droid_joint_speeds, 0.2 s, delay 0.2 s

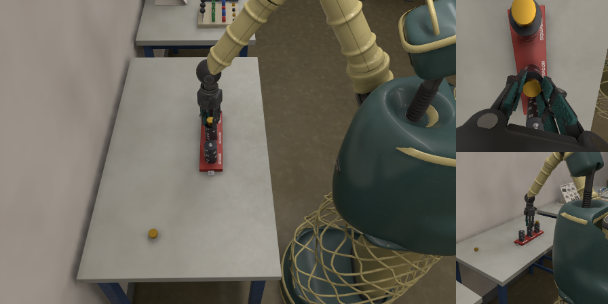R joints 151 5 2 117 -10 -34 114, 652 -234 126, 0 0 -100, -96 28 0, 30. Torso joints 614. Base. Camera 509 769 1153, 5 -64 -77, -100 -8 1

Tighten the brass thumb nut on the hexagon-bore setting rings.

[0.01, -0.01, 0.00, 0.01, -0.02, 0.00, -0.04, 0.61, 0.001, 0.000, 0.000, 0.00]
